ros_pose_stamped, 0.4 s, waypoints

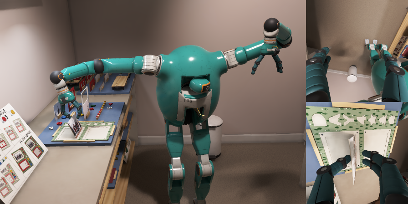R 146 -689 115, 6 27 -96, 15 95 28, 26, tips 0 -22 145, 12 21 146, -12 21 146. L 268 348 335, 0 0 -100, 0 -100 0, 126, tips 0 75 145, 12 -74 147, -12 -74 147. Base. Camera 1666 -434 745, -93 11 -35, 13 99 -3
right_pose: {position: {x: 0.1461, y: -0.6890, z: 0.1152}, orientation: {x: 0.077, y: 0.987, z: 0.139, w: 0.019}}
right_gripper: {position: 0.0258}
right_thumb: {thumb_x: 0.0000, thumb_y: -0.0224, thumb_z: 0.1452}
right_index: {index_x: 0.0115, index_y: 0.0205, index_z: 0.1464}
right_middle: {middle_x: -0.0115, middle_y: 0.0207, middle_z: 0.1464}
left_pose: {position: {x: 0.2684, y: 0.3479, z: 0.3350}, orientation: {x: -1.000, y: 0.000, z: 0.000, w: 0.000}}
left_gripper: {position: 0.1261}
left_thumb: {thumb_x: 0.0000, thumb_y: 0.0751, thumb_z: 0.1455}
left_index: {index_x: 0.0115, index_y: -0.0741, index_z: 0.1465}
left_middle: {middle_x: -0.0115, middle_y: -0.0741, middle_z: 0.1465}
base: {forward: 0.0000, left: 0.0000, turn_left: 0.000}

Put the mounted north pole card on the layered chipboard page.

right_pose: {position: {x: 0.1463, y: -0.6912, z: 0.1142}, orientation: {x: 0.077, y: 0.987, z: 0.139, w: 0.019}}
right_gripper: {position: 0.0295}
right_thumb: {thumb_x: 0.0000, thumb_y: -0.0240, thumb_z: 0.1451}
right_index: {index_x: 0.0115, index_y: 0.0226, index_z: 0.1464}
right_middle: {middle_x: -0.0115, middle_y: 0.0227, middle_z: 0.1464}
left_pose: {position: {x: 0.2683, y: 0.3479, z: 0.3350}, orientation: {x: -1.000, y: 0.000, z: 0.000, w: 0.000}}
base: {forward: 0.0000, left: -0.0001, turn_left: 0.000}
